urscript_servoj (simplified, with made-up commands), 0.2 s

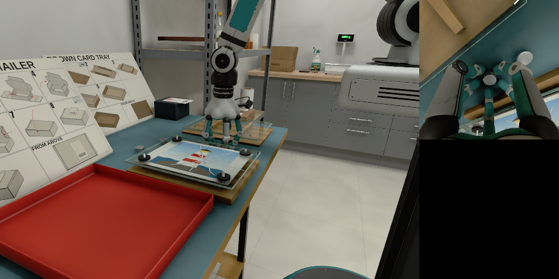R joints -18 38 120 0 21 -78, 477 134 19, 0 0 -100, -11 99 0, 38, tips 0 -27 146, 26 -8 146, 16 22 146, -16 22 146, -25 -8 146. Torso joints 763. Base. Camera 116 820 315, 48 -81 -34, -86 -51 3
servoj([-0.3100, 0.6703, 2.0943, -0.0075, 0.3713, -1.3654])
rq_move(194)
set_thumb([0.000, -0.027, 0.146])
set_index([0.026, -0.008, 0.146])
set_middle([0.016, 0.022, 0.146])
set_ring([-0.016, 0.022, 0.146])
set_little([-0.025, -0.008, 0.146])
set_torso([0.763])
set_base([0.000, 0.000, 0.0000])

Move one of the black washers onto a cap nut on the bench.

servoj([-0.3104, 0.6273, 2.1086, -0.0082, 0.4012, -1.4168])
rq_move(191)
set_index([0.027, -0.009, 0.147])
set_middle([0.016, 0.022, 0.147])
set_ring([-0.016, 0.022, 0.147])
set_little([-0.026, -0.009, 0.147])
set_base([0.000, 0.000, -0.0001])
